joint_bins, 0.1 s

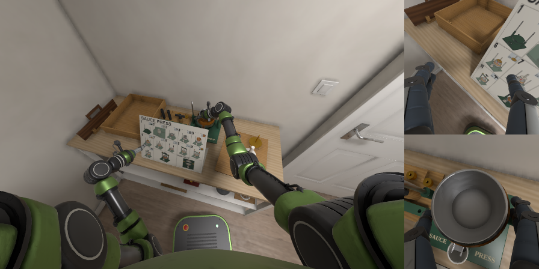R joints -7 36 61 43 -68 74, 787 -66 111, 54 5 -84, 7 -100 -1, 126, tips 0 -80 143, 12 77 145, -12 75 145. L joints 35 -12 131 50 -85 69, 490 371 191, 70 25 -67, 34 -94 0, 126, tips 0 75 145, 12 -74 147, -12 -74 147. Torso joints 659. Base. Head -3 54. Camera 108 -3 835, 59 -3 -81, -5 -100 0

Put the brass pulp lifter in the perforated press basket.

128 128 133 127 124 132 255 128 128 128 128 128 128 128 128 128 128 128 128 128 128 128 255 128 128 128 128 128 128 128 128 128 128 128 128 128 128 128
